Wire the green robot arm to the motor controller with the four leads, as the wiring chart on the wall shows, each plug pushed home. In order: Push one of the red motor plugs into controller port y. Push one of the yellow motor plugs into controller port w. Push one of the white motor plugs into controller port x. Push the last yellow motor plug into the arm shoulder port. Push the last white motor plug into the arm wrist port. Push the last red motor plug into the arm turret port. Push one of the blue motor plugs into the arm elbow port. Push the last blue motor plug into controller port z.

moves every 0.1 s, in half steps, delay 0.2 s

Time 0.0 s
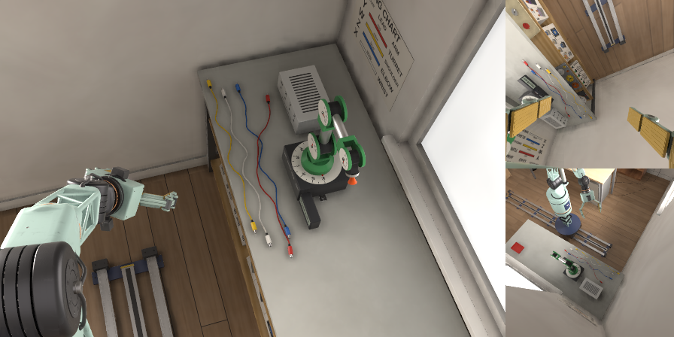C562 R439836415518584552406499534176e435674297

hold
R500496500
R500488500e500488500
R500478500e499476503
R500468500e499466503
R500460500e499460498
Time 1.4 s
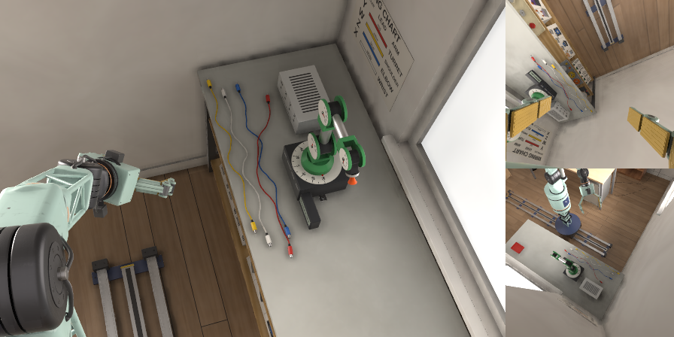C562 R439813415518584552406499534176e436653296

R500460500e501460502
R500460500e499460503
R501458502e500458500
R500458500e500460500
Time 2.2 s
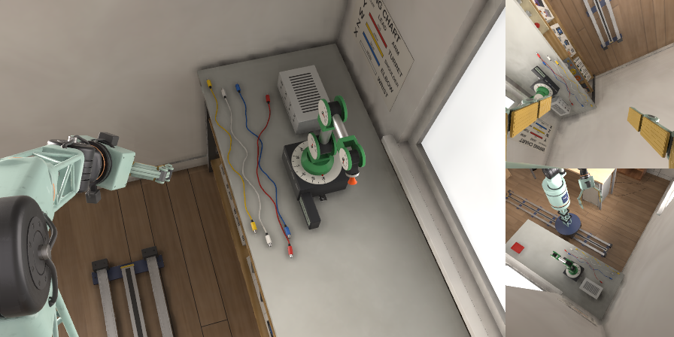C562 R439795415518584552406499534176e436634296

R500466500e500462504
R500472500e497464510
R500482500e499474509
hold
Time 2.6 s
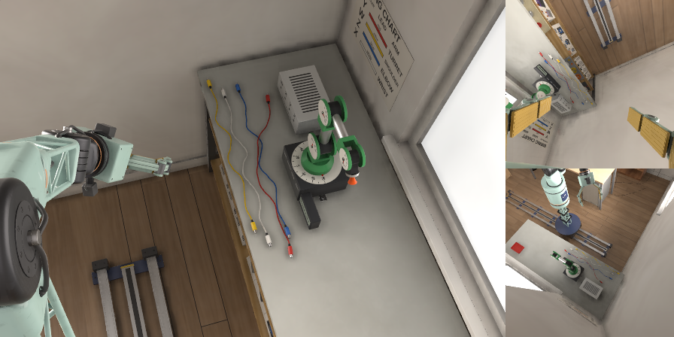C562 R439787415518584552406499534176e435626297

hold
hold
hold
hold
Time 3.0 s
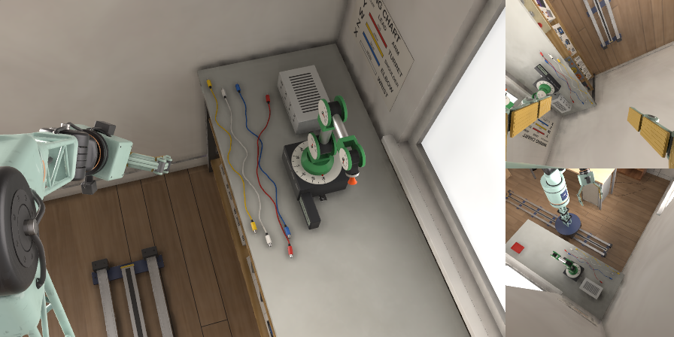C562 R439787415518584552406499534176e435625297

hold
B505500500
B514500500
B523500500
B531500500
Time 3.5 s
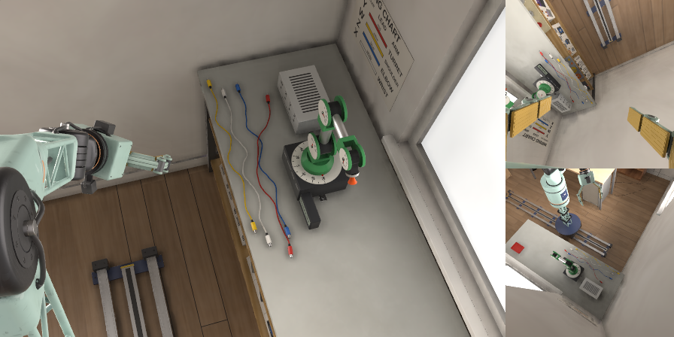C562 R439786417517583552406498534176e435625300

B539500500
B546500500
B552500500
B556500500
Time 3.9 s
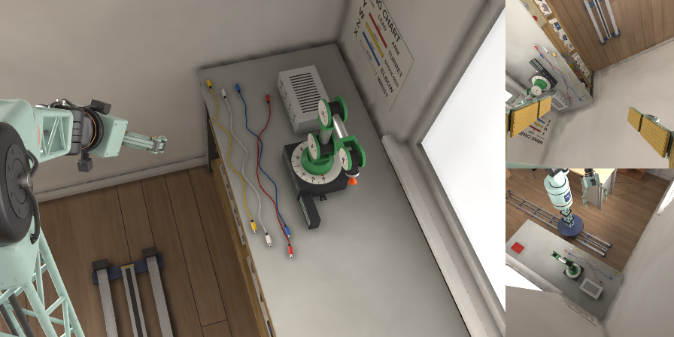C562 R434786434517583552406498534176e430625315

B560499500
B562499500
B564500500
B564500500
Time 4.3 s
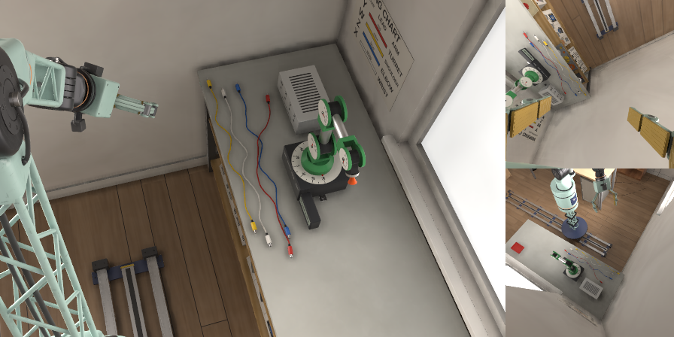C562 R427787459517584552406499534176e423625341

B563500500
B561500499
B557500499
B552500500
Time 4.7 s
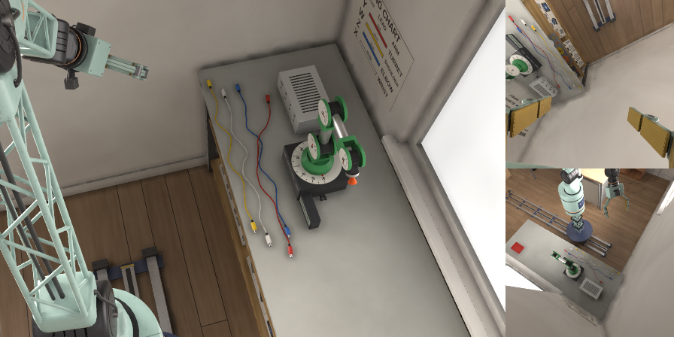C562 R419787486518584552406499534176e415625368

B546500500
B539500500
B532500500
B523500500
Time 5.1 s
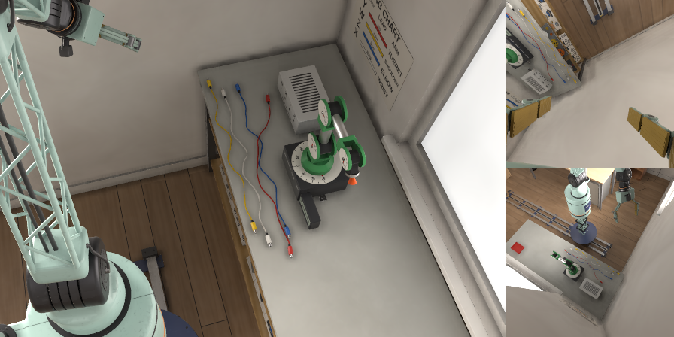C562 R413787506518584552406499534176e409625388

B515500500
hold
hold
hold
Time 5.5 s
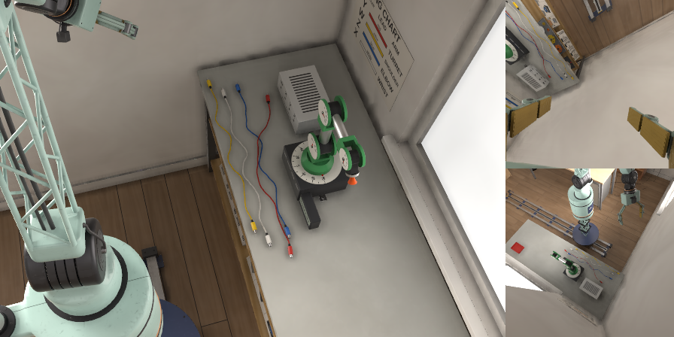C562 R411787513518584552406499534176e407625395

hold
hold
hold
hold
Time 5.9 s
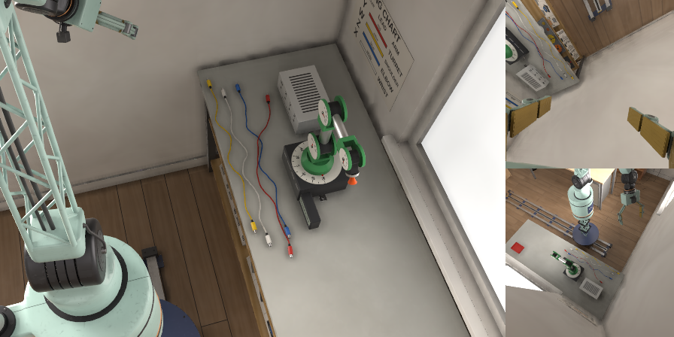C562 R412787513518584552406499534176e408625395

R496512500498506507500
R493528498497514514500
R489542498495522521500
R484552498496528527500
R481560501496536534500
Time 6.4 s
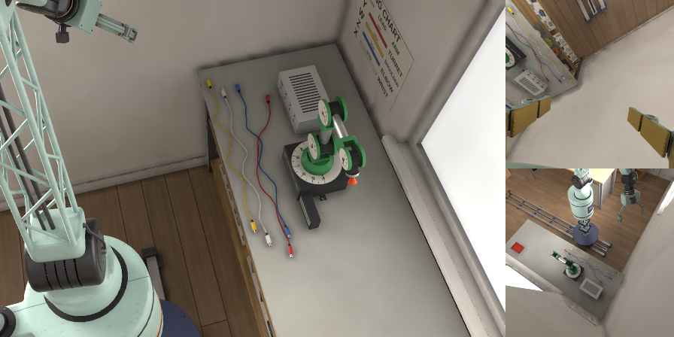C562 R410791512515586549409493541176e407626399

R480568504496542538500
R479566508496542540500
R482562509496542540500
R486558514498544539500
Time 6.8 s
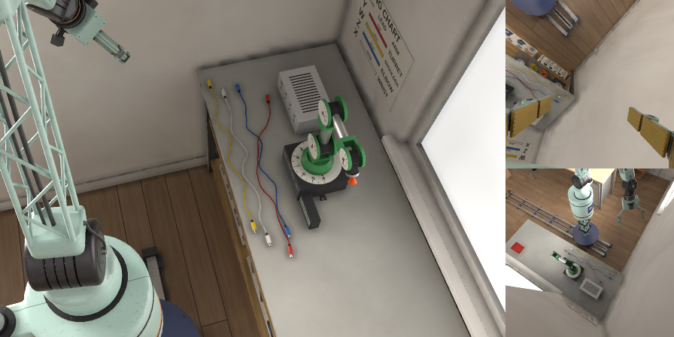C562 R406804513506590543430473566176e408631412

R488556520499546537500
R493554522499546535500
R499552524500546534500
R505548528502548533500
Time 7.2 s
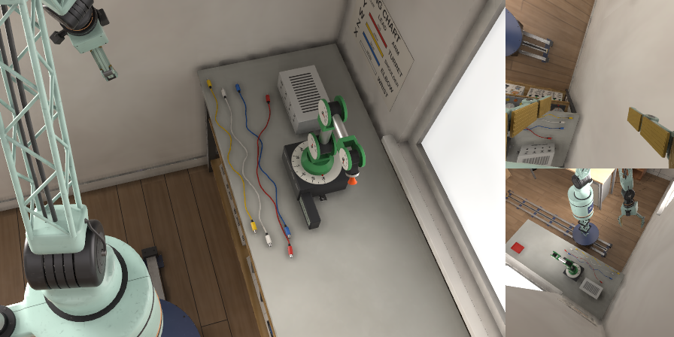C562 R403817517496591541468459586176e410638426

R512546532502548532500
R517544534503548531500
R525544536505550528500
R533542535506552526500
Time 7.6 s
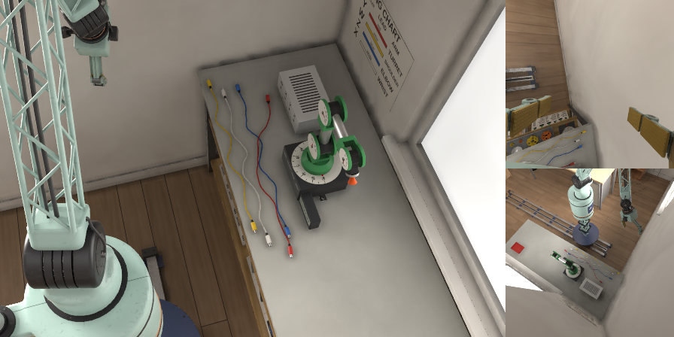C562 R405827524490589545513457589176e414646439

R539542534506552526500
R548544535508552525500
R555544532507552523500
R562544527508554521500
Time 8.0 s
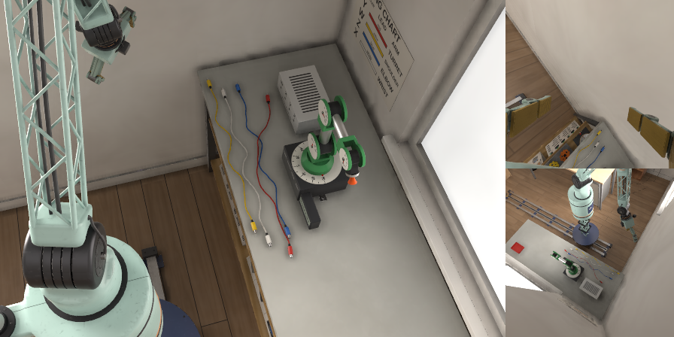C562 R412837531491586551556462574176e419655451

R570544526509554518500
R577546522511556517500
R584546517510556515500
R591546508511556513500
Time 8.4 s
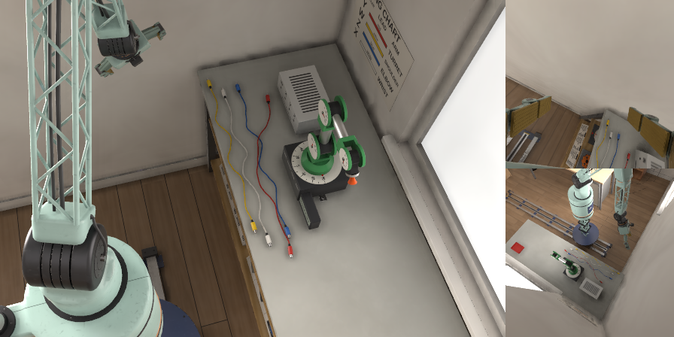C562 R426847538499582557586472542176e426665462

R596548504511558511500
R603548494512558508500
R606546487513558506500
R610546474514560503500
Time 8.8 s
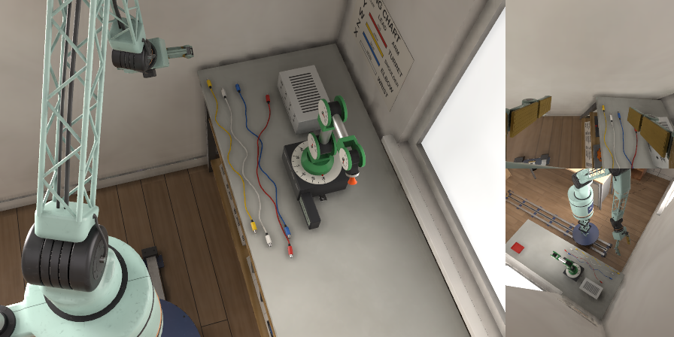C562 R447858540514578560598483499176e433676472

R613546465513560501500
R616546455512560498500
R616542446513560495500
R612540435512558493500
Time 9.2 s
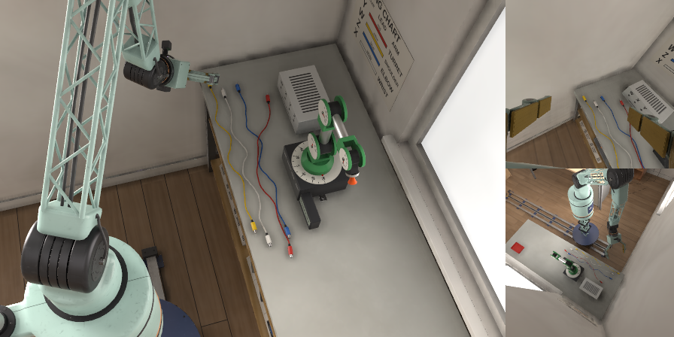C562 R471868533535574557589491456176e441689480

R608536426512556491500
R604532419513554489500
R595528414511552485500
R583522416509548484500
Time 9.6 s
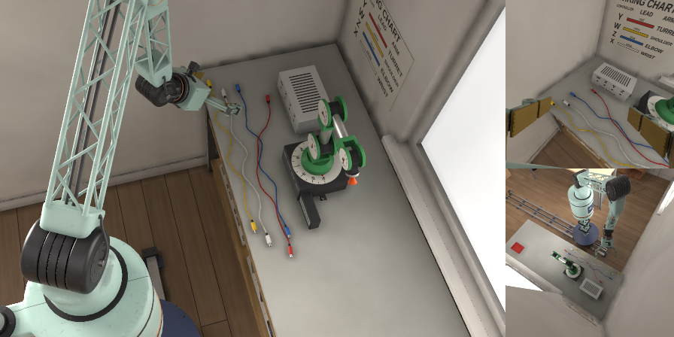C562 R496877519557569544564497423176e450702486

R566516427508540486500
R547510443506530487500
R534506455502522489500
R521502471501516491500
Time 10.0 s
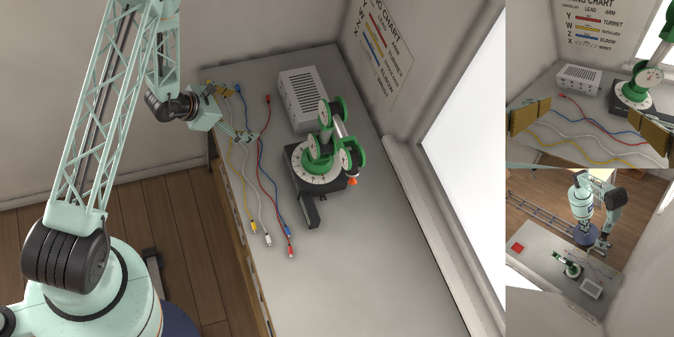C562 R513881501573562529537501407176e455713490

R512502482500510494500
R506502493499506496500
hold
hold
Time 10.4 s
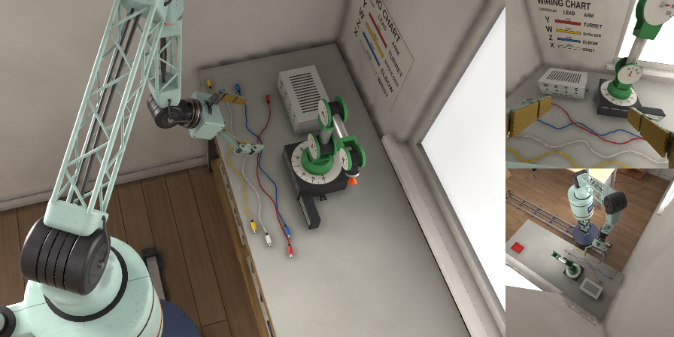C562 R517882495578558523528501404176e456716492

hold
hold
hold
hold
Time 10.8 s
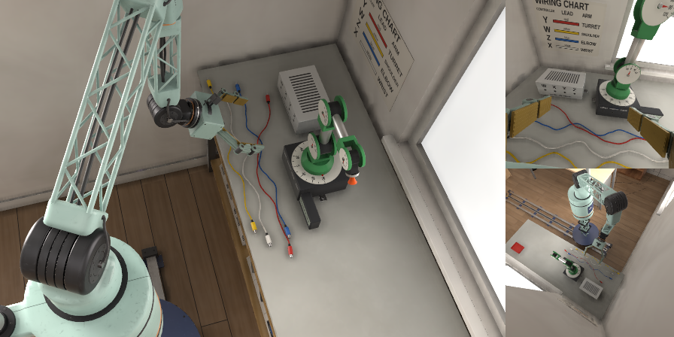C562 R517882496579558522527500404176e455716492

R507510517500496500460
R512520536500490500460
R515526545500480500460
R514526548502470499460
R515524544502464499460
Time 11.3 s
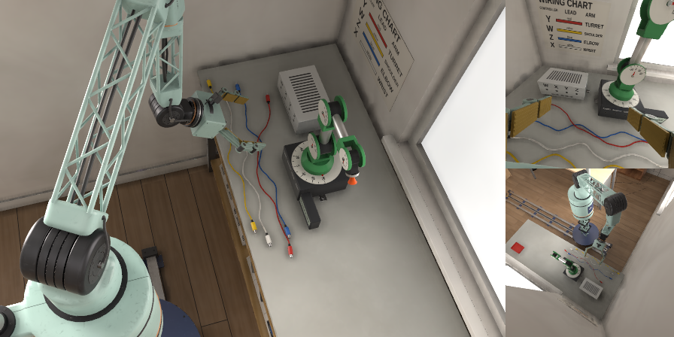C562 R519885501578557526532500405165e459720492

R513524540503460501460
R512522536503460503460
R513522534503460503460
R514522535503458501460
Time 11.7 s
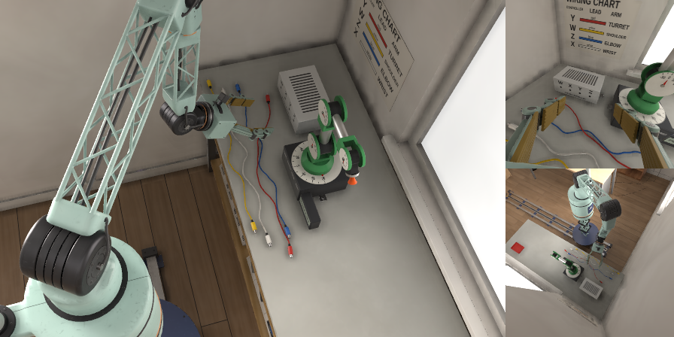C562 R522890510569557544554499416107e473726490

R514522535503458501460
R514522537503458503460
R514520537503458503466
R514520535503458503500
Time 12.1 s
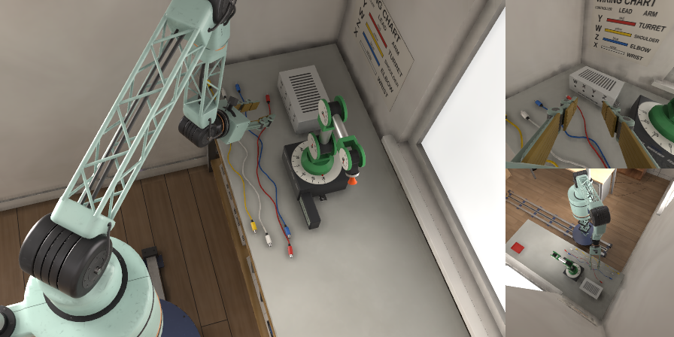C562 R525895518555557561575498434049e491731483

R514520537503458503500
R514522537503458503500
R514522535502456506500
R514520535501456504500
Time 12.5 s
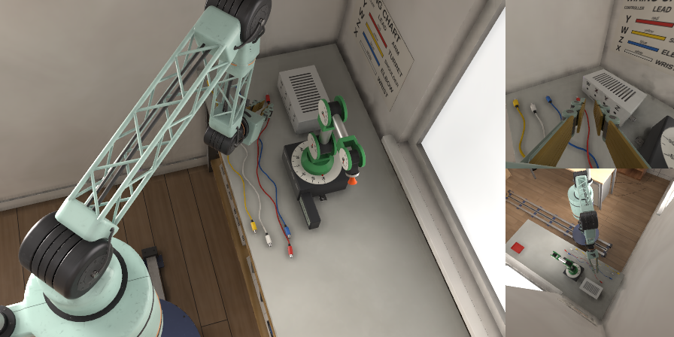C562 R529900527537556574590498457023e507736474

R516520535501458504500
R514526535501460504500
R514530535501462504500
R512532532501468502500
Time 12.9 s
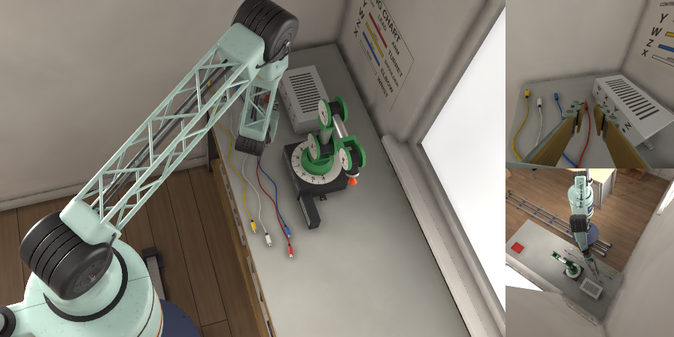C562 R532905536514556582599499484023e521741465

R511536528501478502500
R504532520501488502500
R501524513
R500514504500498500500
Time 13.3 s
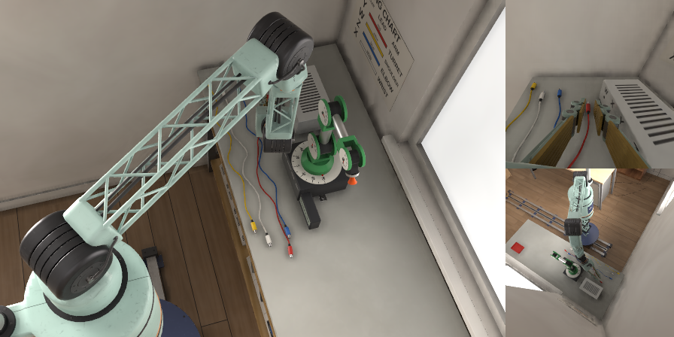C562 R534912543497555583600500504023e526749462

hold
hold
hold
hold
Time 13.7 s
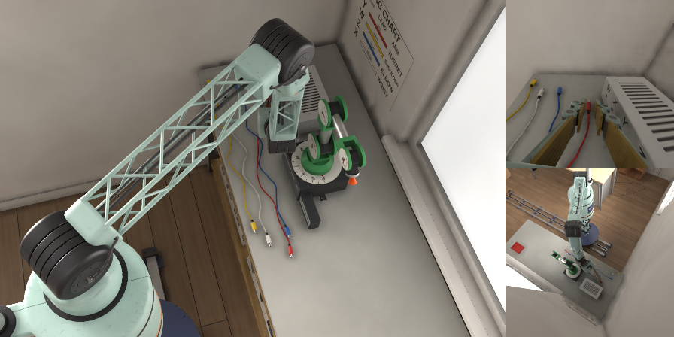C562 R534915544496555583600500505023e527751462

R499510513500504500500
R498518522500508500500
R497522525500508500500
R497522520
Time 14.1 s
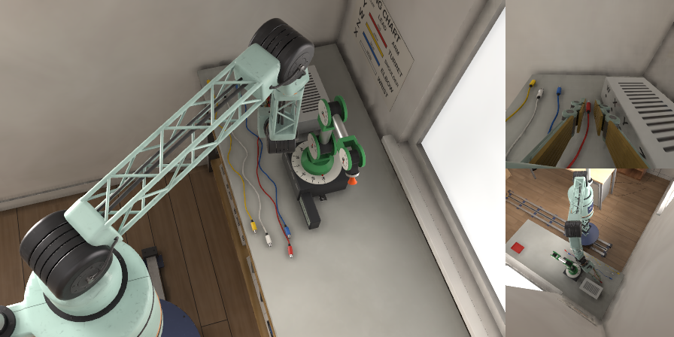C562 R534916546497555583600500504023e525753464

R498522516
R500520511
R500514506
R500512504
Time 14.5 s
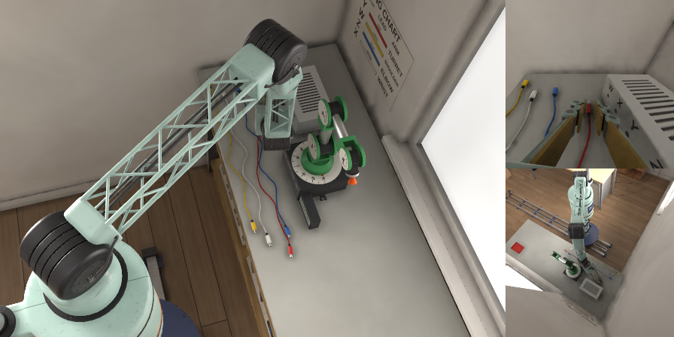C562 R534921550499555584600500501023e523758467

hold
hold
hold
R500500500498500501477
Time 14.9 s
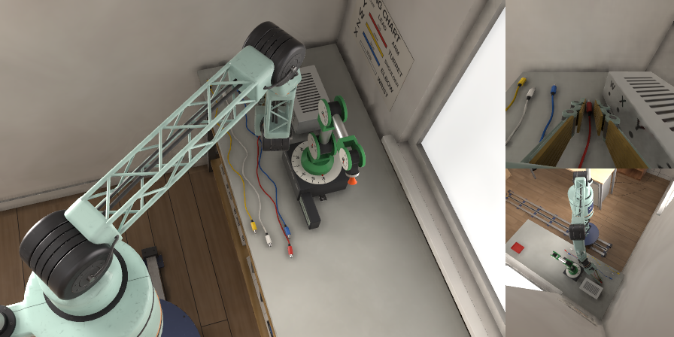C562 R534923551499555584600500501023e523760467

hold
hold
hold
hold
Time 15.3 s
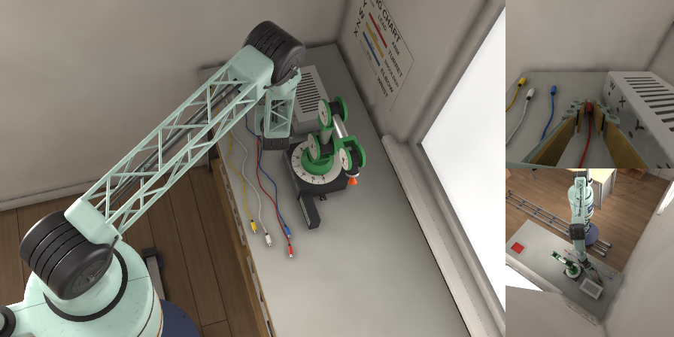C562 R534923551499556583600500501014e523759467

hold
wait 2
R499480498500502500500
R500462494500506500500
R497458493500516500500
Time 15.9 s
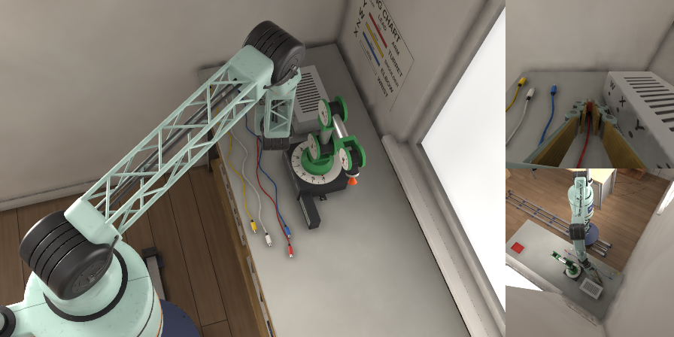C562 R534922551499555583600501501013e523758467

R498464494500528500500
R495470493499534498500
R496474491499538498500
R495480487499540498500
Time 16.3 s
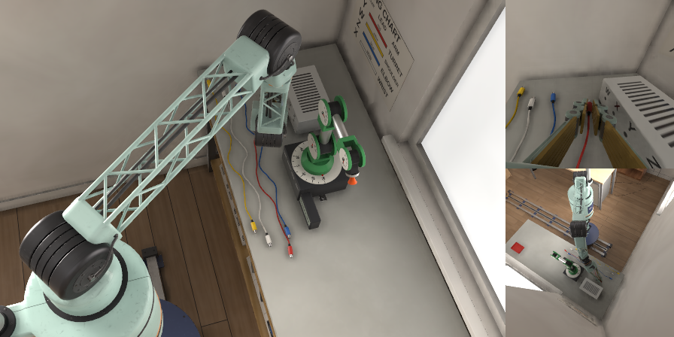C562 R533914549511555583599501486013e515748471

R496482484500542496500
R497482482500542496500
R496488480499542496500
R496492478497542497500
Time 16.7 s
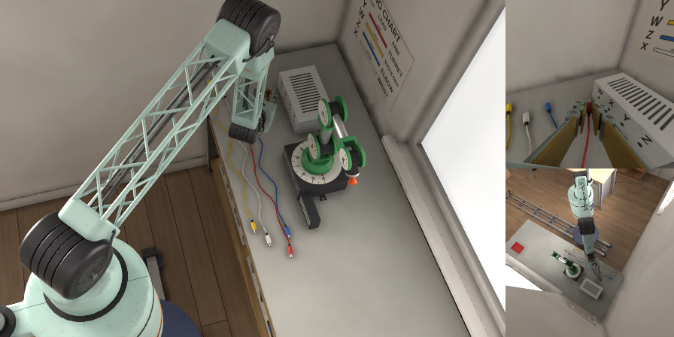C562 R533909546533555577592502460013e502744480

R495496476499544496500
R495498476499544496500
R495500476497544497500
R495502476497544497500
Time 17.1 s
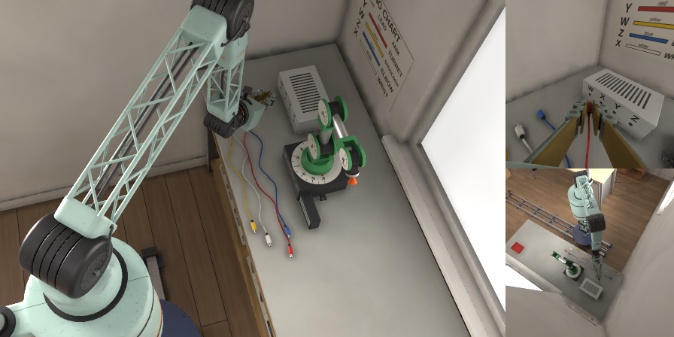C562 R532907541552555565577502436013e486742489

R495502476497542497500
R497504475497542497500
R498508477497542497500
R499514481497540497500
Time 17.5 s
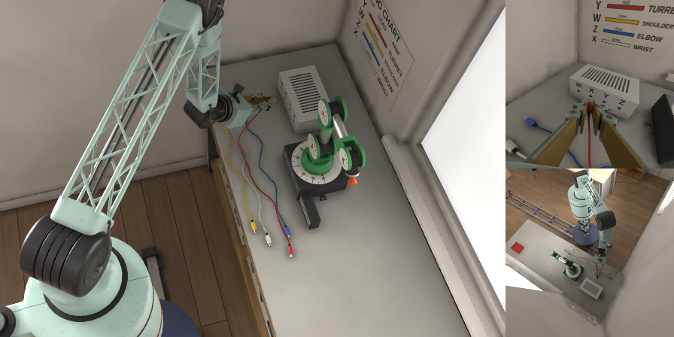C562 R531907535569556547555501417013e471742496

R501520487497534499500
R506528493499524498500
R513530501499514498500
R520522507500506500500
